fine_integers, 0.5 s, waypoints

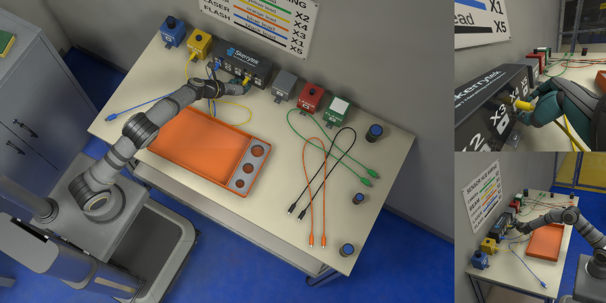R 685 -194 44, 76 1 -65, 2 -100 0, 15, tips 12 21 104, 13 60 106, 5 37 60. Base. Camera -44 -604 1619, 28 20 -94, 50 -87 -3
68545,-19445,4402,-28452,-268,-13209,1506,1194,2063,10417,1291,5961,10557,512,3697,5955,0,0,0

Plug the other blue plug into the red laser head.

65018,-19458,8934,-28454,-266,-13215,1548,1207,2024,10423,1286,5861,10590,483,3708,6177,19,-3,2
